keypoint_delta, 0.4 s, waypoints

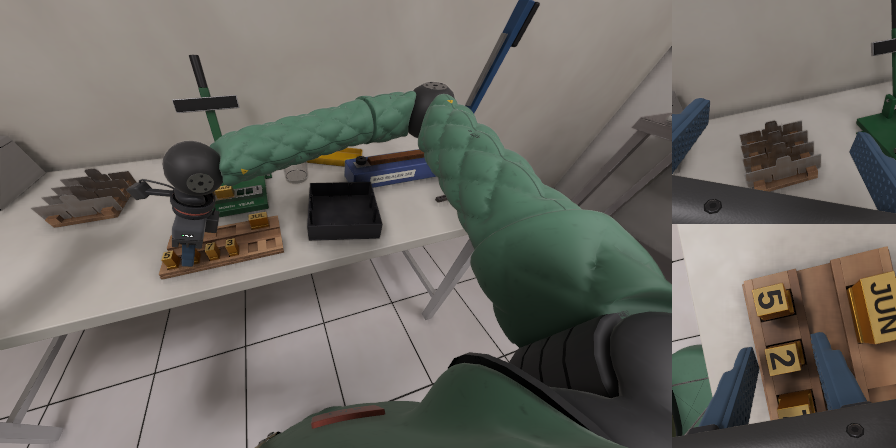R -316 387 306, -40 91 -12, -29 0 96, 42. L -654 120 266, -4 18 98, 95 30 -1, 110. Base. Camera 428, 0 70 71, 100 -1 0

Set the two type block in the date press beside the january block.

R500500500488501537511501461 L500500500500500500500500500
